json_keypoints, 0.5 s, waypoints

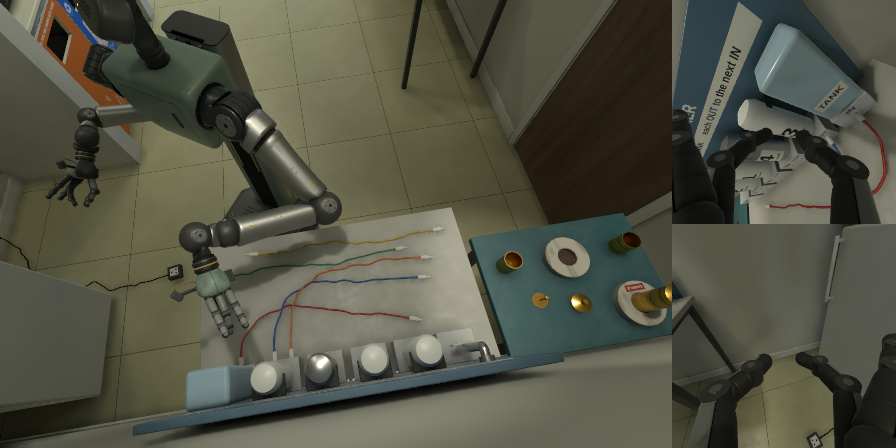R 438 -317 123, 88 32 -35, 34 -94 -1, 26, tips 0 -23 145, 23 102 129, 0 21 147, -23 103 129. L 562 460 288, 64 63 -44, 1 -58 -81, 26, tips 0 23 145, 23 -101 131, 0 -21 147, -23 -101 131. Base. Camera 513 786 1138, -34 -21 -92, -43 90 -5
{"right": {"points": [333.0, -355.9, 165.4, 430.5, -295.5, 123.4, 446.3, -338.9, 123.0], "thumb": [0.0, -22.9, 145.0], "index": [23.0, 102.4, 129.1], "middle": [0.0, 21.1, 146.7], "ring": [-23.0, 102.8, 128.8]}, "left": {"points": [485.1, 384.9, 340.6, 562.1, 447.1, 269.0, 561.5, 473.9, 306.4], "thumb": [0.0, 22.7, 144.7], "index": [23.0, -101.1, 130.6], "middle": [0.0, -20.9, 146.8], "ring": [-23.0, -101.1, 130.6]}, "base": [0.0, 0.0, 0.000]}

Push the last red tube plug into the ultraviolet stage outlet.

{"right": {"points": [332.9, -355.9, 165.4, 430.4, -295.3, 123.4, 446.3, -339.2, 123.0], "thumb": [0.0, -22.5, 145.0], "index": [23.0, 102.4, 129.0], "middle": [0.0, 20.6, 147.0], "ring": [-23.0, 102.6, 129.3]}, "left": {"points": [446.9, 465.1, 315.4, 518.3, 527.7, 238.6, 495.0, 561.6, 258.0], "thumb": [0.0, 23.2, 144.9], "index": [23.0, -103.4, 128.1], "middle": [0.0, -20.6, 146.9], "ring": [-23.0, -103.4, 128.1]}, "base": [0.0, 0.1, 0.000]}
